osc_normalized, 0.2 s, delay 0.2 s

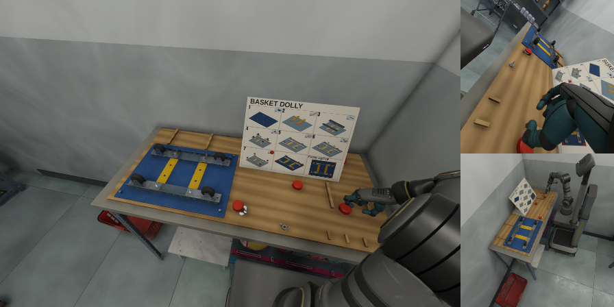R 345 -156 996, 1 0 -100, 38 93 0, 12, tips 14 22 91, 15 57 91, 6 36 63. Base. Head 11 45. Camera 19 174 1495, 69 14 -71, 19 -98 0

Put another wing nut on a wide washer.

[-0.102, 0.265, -0.070, 0.006, 0.011, 0.466, 0.70, 0.000, 0.000, 0.000, 0.000, 0.000, 0.000, 0.000, 0.000, 0.000, 0.000, 0.000, 0.000, 0.000, 0.000]
